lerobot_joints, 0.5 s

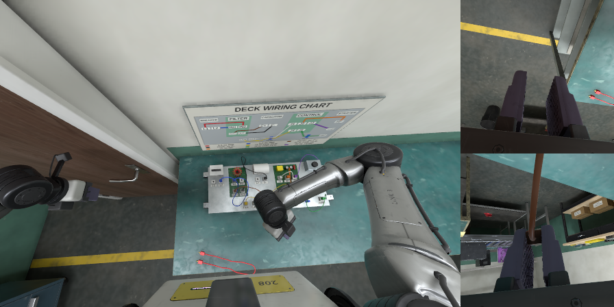R joints 63 35 -112 140 84 -100 70, 144 -194 246, -48 -44 -76, 68 -74 0, 13. L joints 57 97 -75 132 81 -74 36, 300 450 337, 0 0 -100, 0 -100 0, 24. Torso joints 608. Base. Head -4 69. Camera 215 -4 851, 36 -2 -93, -6 -100 0
{"right_j1.pos": 62.5, "right_j2.pos": 35.3, "right_j3.pos": -111.8, "right_j4.pos": 139.8, "right_j5.pos": 84.2, "right_j6.pos": -99.9, "right_j7.pos": 70.2, "right_grip.pos": 14, "left_j1.pos": 57.4, "left_j2.pos": 97.3, "left_j3.pos": -75.0, "left_j4.pos": 131.8, "left_j5.pos": 81.0, "left_j6.pos": -74.3, "left_j7.pos": 36.4, "left_grip.pos": 26, "t1.pos": 608.3, "forward.pos": 0.0, "left.pos": 0.0, "turn_left.pos": 0.0, "pan.pos": -3.6, "tilt.pos": 68.8}

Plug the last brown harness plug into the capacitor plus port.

{"right_j1.pos": 66.6, "right_j2.pos": 33.4, "right_j3.pos": -110.2, "right_j4.pos": 133.3, "right_j5.pos": 64.9, "right_j6.pos": -89.2, "right_j7.pos": 56.4, "right_grip.pos": 0, "left_j1.pos": 57.3, "left_j2.pos": 97.3, "left_j3.pos": -75.2, "left_j4.pos": 131.8, "left_j5.pos": 80.9, "left_j6.pos": -74.1, "left_j7.pos": 36.5, "left_grip.pos": 26, "t1.pos": 609.1, "forward.pos": 0.0, "left.pos": -0.1, "turn_left.pos": 0.0, "pan.pos": -3.6, "tilt.pos": 68.8}
